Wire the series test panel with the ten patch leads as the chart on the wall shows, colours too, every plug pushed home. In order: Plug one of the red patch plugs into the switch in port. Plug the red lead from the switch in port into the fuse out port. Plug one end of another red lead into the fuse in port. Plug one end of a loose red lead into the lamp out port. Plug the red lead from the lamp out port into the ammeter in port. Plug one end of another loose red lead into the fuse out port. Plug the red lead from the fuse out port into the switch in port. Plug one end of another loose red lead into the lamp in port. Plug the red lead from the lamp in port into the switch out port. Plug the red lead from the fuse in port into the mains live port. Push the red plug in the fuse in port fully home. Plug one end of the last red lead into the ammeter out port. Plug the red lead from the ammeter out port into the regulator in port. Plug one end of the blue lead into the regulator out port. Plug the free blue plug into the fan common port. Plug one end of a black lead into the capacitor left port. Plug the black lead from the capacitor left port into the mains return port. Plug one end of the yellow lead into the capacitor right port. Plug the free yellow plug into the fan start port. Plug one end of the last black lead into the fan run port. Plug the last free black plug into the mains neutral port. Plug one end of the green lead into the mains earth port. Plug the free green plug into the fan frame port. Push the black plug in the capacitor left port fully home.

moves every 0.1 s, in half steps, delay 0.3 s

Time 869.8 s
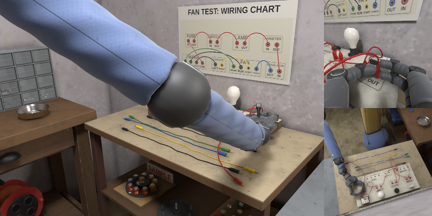C519 R598612526531514594595500469010t500483658i515515660m485516659e509538374

Ri500499500
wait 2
R495494491m500500501
R490490479
R485482463m500499500
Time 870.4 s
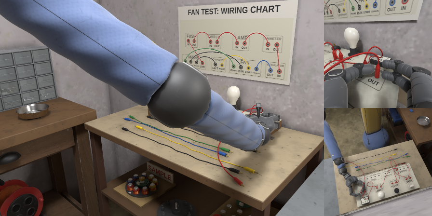C519 R598612526531514594595500469016t500480659i515518660m485520660e508538374

R483476449m500498499
R493470438494500502500e515462440
R503468432484500506500t500496500i500504500m500503499
R510458429477498506500t500494500i500506500m500506500
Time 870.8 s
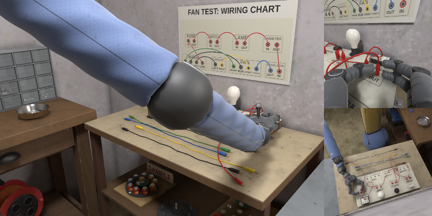C519 R596610520531514594595500469016t500480659i515518660m485520661e509536364

R508452428474496509500i500506500
R503444432474490509500
R489448437475478508500
R479468434471466509500
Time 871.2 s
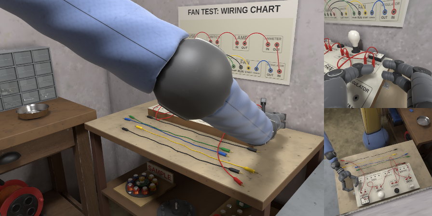C519 R598603505530528591595500469024t500476659i515522660m485522660e515519347

R471490428465458511500e530420498
R463504424460456508500
R456510422456458503500
R447514422453464500500
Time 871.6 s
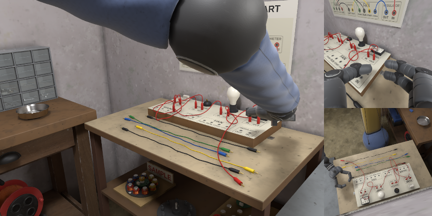C519 R594596490512547587599500486028t500474659i515525660m485525660e521499339

R443512423449470496500
R437510419447474490500
R434510422446478485500
R432510422445482481500e512474514
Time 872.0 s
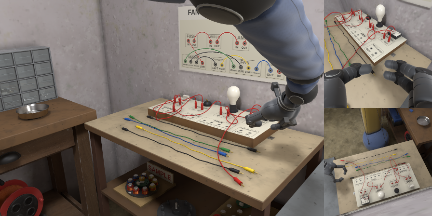C519 R584600472490573568599501513028t500474659i515525660m485525660e524487338

R430512426446484480500e511482519
R430516429445486478500e509494524
R431522430447490477500e509506529
R441526442458492481500e508516535
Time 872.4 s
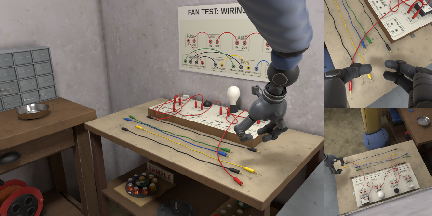C519 R570604453494594534596496528028t500474659i515525660m485525660e525479336

R454532458467492486500e509518539
R470534473477494491500e508522538
R484528487486498496500
R490518498
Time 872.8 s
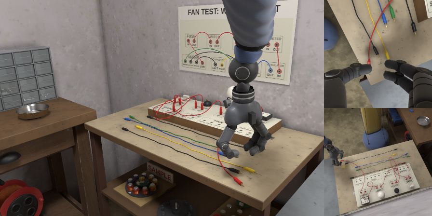C519 R557609438508600502593491537028t500474659i515525660m485525660e526481340

R494508500
R496502498497500500500
hold
hold
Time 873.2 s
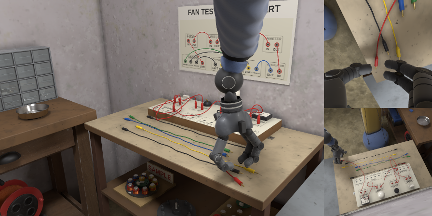C519 R555615436511599494592492539028t500474659i515525660m485525660e527483344

hold
hold
hold
R497516500502502496500t500506500i500496500m500496500
R498534501504504492500t500507500i500495500m500495500
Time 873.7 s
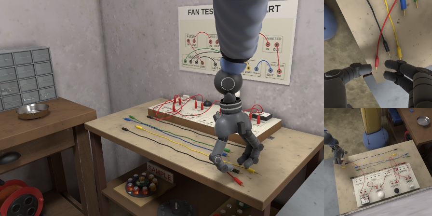C519 R554616435511599493592492539028t500474659i515525660m485525660e527484345

R498534501502504493500i500495500m500495500
R497526500i500495500m500495500
R497520500t500499499i500499499m500499499
R497514500t500504497i500495498m500495498
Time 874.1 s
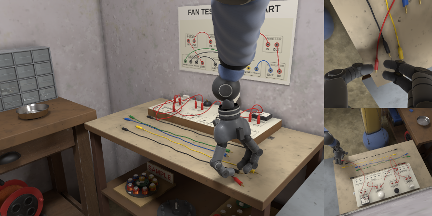C519 R555621436514599494592489537019t500479659i515521660m485521660e527485345

R497510500t500500499i500498499m500498499
R496508498t500505498i500494498m500494498
R496504498t500500502i500500501m500500501
Rt500503499i500498499m500498499
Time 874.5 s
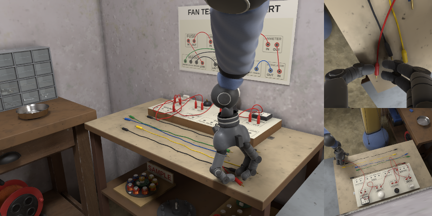C519 R555626436515599494592488537011t500482657i515517659m485517659e527488346

Rt500498502i500502502m500502502
Rt500503501i500497501m500496501
Rm500497501
R497498500t500504501i500495500m500495500
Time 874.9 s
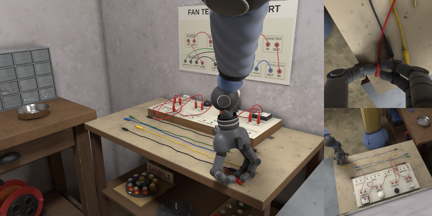C519 R555627436515599494592488537008t500484657i515515659m485515659e526489346

Rt500499501i500495500m500499500
Rt500502499i500497499m500497499
Rt500503498i500497498m500496498
Rt500503499
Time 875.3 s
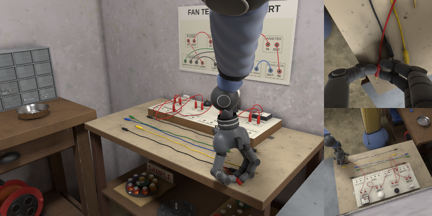C519 R555627436515599494592488537004t500486658i515513660m485513660e526489346

Rt500503499
hold
Rt500504498
hold
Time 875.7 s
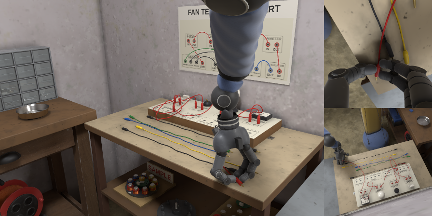C519 R555627436515599494592488537004t500486658i515512660m485512660e526489346

R499496498t500505498i500496498m500495498
R499488498
R497478500t500506497i500495498
R497468500t500507497m500494497
R502458506505500506500
R510446515514500517500t500508495i500494497m500493496
R522444526524500529500
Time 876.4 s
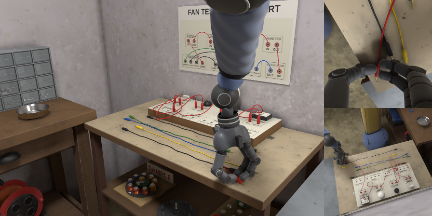C519 R555624436515599494592488537003t500486658i515511660m485512660e527487345

R534456534532500538500
R539468543539500540500t500509495i500493497m500491496e500496497
R538476549543500542500e501506510
R538478552546502540500t500510494i500492496m500491495
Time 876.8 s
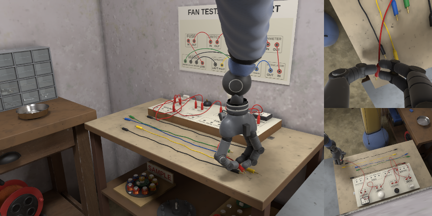C519 R557615439503600504593496536002t500486659i515511660m485512660e526483341

R538482554549506537500
R538484557551510533500t500512493i500492495m500490494
R537484563554514527500
R534486563552520522500
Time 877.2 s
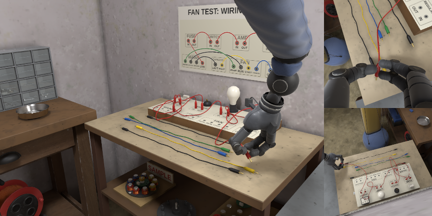C519 R566609452470588538592515537002t500486659i515510660m485512660e526486344

R528486558544524515500t500513492i500490495m500488494e483558501
R521486556539526509500e477560488
R516486550532526504500e473560481
R510488543526526499500t500514491i500489494m500487493
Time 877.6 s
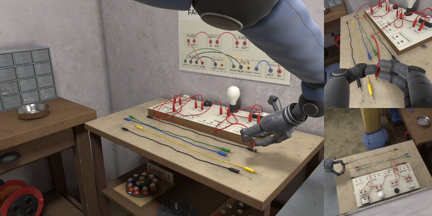C519 R574606467461561569592521533002t500487659i515511660m485512660e524497346

R509486542523528496500
R507486539520532496500t500515490i500488493m500486492
R505484537518534493500
R504484539516536491500
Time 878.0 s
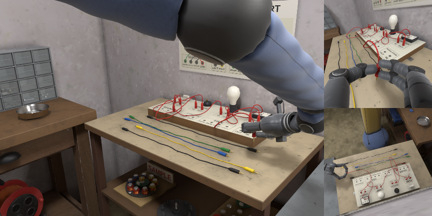C519 R578603478474544586596518520002t500487659i515510660m485512661e519507340

R502484543518542490500t500517489i500487492m500485492
R500484547518548487500
R497486547520554483500e454574492
R497492547520558480500
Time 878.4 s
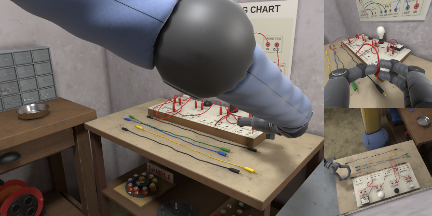C519 R581600487498534594599512498002t500487659i515510660m485512661e511516333

R494502539520554480500t500518488i500486492m500484491
R493514529518546485500
R495524519514534488500
R498526510509520492500
